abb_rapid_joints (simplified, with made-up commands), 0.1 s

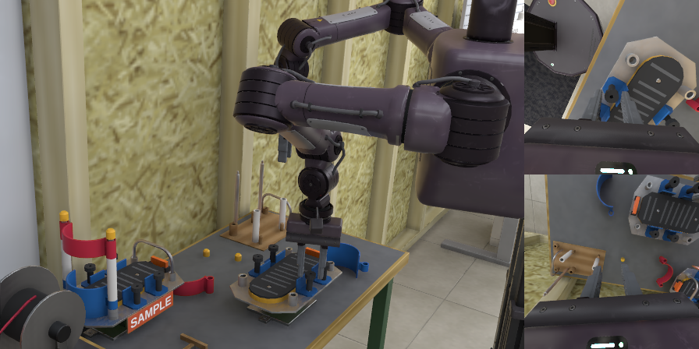R joints 119 56 -122 109 -77 13 140, 467 -270 279, 0 0 -100, 0 100 0, 31. L joints 91 -1 -119 101 -62 -5 -71, 335 -35 110, -1 0 -100, 99 14 -1, 31. Torso joints 778. Base. Camera 114 1161 760, 26 -90 -34, -96 -29 5
T_ROB_R: MoveAbsJ [119.1,55.8,-122.0,108.5,-77.1,12.6,139.7], v10, fine, tool0;
T_ROB_R: g_MoveTo 31.4;
T_ROB_L: MoveAbsJ [91.1,-1.1,-118.6,101.5,-62.1,-4.6,-71.0], v10, fine, tool0;
T_ROB_L: g_MoveTo 30.8;
Set_torso [778.3];
Set_base [0.0,0.0,0.0];

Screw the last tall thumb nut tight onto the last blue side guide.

T_ROB_L: MoveAbsJ [86.8,1.3,-114.5,100.8,-66.6,-8.0,-44.5], v200, fine, tool0;
Set_base [0.1,0.1,0.0];
